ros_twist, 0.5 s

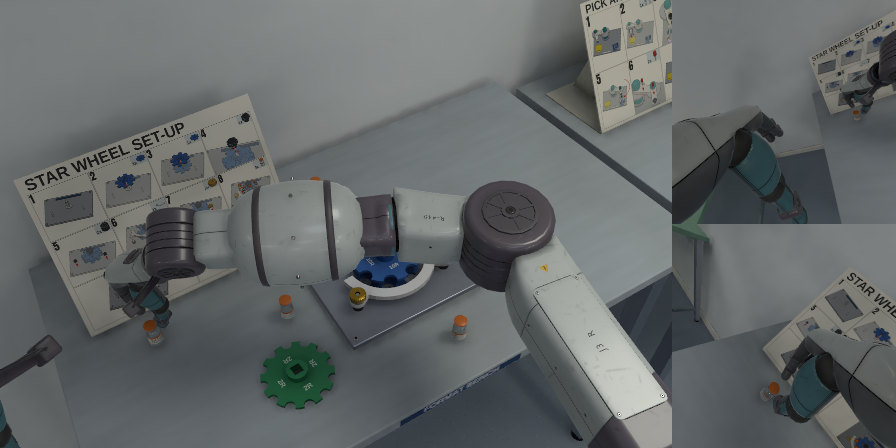R 962 -130 76, 0 -1 -100, 99 13 0, 16, tips 21 33 153, 23 84 154, 9 54 92. L 777 144 314, 0 1 -100, -100 -1 0, 119, tips 22 14 152, 30 -130 154, 6 -130 154. Camera 267 107 946, 49 -49 -72, -75 -66 -6

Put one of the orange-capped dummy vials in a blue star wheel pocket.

right_twist: {linear: {x: 0.003, y: 0.011, z: -0.041}, angular: {x: 0.00, y: 0.00, z: 0.00}}
right_gripper: {position: 0.010}
right_thumb: {thumb_x: 0.000, thumb_y: 0.009, thumb_z: 0.002}
right_index: {index_x: 0.000, index_y: -0.006, index_z: 0.002}
right_middle: {middle_x: 0.000, middle_y: 0.000, middle_z: 0.000}
left_twist: {linear: {x: 0.000, y: 0.000, z: 0.000}, angular: {x: 0.00, y: 0.00, z: 0.00}}
left_gripper: {position: 0.119}
left_thumb: {thumb_x: 0.000, thumb_y: 0.000, thumb_z: 0.000}
left_index: {index_x: 0.000, index_y: 0.000, index_z: 0.000}
left_middle: {middle_x: 0.000, middle_y: 0.000, middle_z: 0.000}
